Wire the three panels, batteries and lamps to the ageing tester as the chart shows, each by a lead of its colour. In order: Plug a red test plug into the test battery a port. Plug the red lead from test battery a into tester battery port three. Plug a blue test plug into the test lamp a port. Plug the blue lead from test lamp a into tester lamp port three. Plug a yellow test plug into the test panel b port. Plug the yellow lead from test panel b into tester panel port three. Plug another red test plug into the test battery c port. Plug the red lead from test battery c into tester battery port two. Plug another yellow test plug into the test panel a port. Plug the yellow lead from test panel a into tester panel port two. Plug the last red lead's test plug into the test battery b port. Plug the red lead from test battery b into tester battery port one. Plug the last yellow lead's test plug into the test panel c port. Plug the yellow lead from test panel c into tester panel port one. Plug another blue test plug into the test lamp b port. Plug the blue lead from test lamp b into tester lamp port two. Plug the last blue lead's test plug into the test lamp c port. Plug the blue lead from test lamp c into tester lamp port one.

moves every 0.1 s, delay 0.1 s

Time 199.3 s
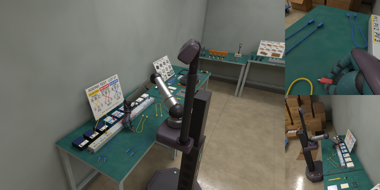C528 R474752572543586474448500415002t515533624i516557626m506544574r490540566l479539559e526647606

R501491500t502518495i503483494m500500497l501500497
R501486499m500500497r500500497
R501481499i503483493m500500497r500500497l501501498
R501477499m500500497l500500498
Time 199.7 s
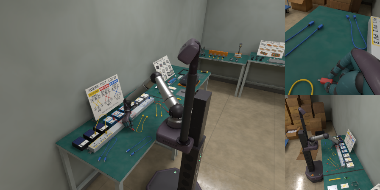C528 R474749573543586474448501415000t515535625i516556626m506544570r490540562l479539556e526645606

R500476500m500500497r500500497l500500498
R500482499
R501490500m500500497r500501497l500501498
hold
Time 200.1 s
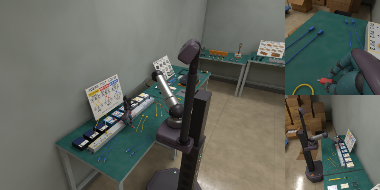C528 R474742572543587474448501415000t515535625i517556626m506544567r490540559l479540554e528641604

Rm500500497l500501498
Rr499501498
hold
R501495500500501501500m500501498r499501499l500501499
R500487501501502501500
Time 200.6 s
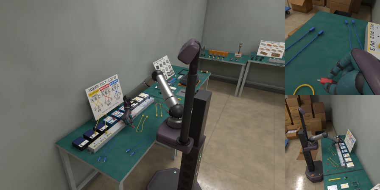C528 R474742573543586474448500415000t515535625i517556626m506544564r490542556l478541552e528640604

R500473505503506505500
R498457512507511509500
R497448521511517514500
R495449530515522516500
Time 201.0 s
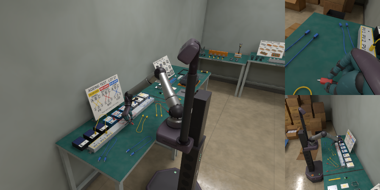C528 R473735574538589474443500418001t515535625i517556626m506545562r490542556l478542551e534634602

R492460537518525517500
R490476541520526517500
R489488543522527516500
R488496543523527514500
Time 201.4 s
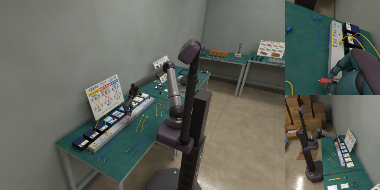C528 R468721587511599487421500438001t515535625i517556626m506545562r490542556l478542551e549619594

R487498543525527512500
R486499541526526510500
R487503537525525509500
R489510529524524507500
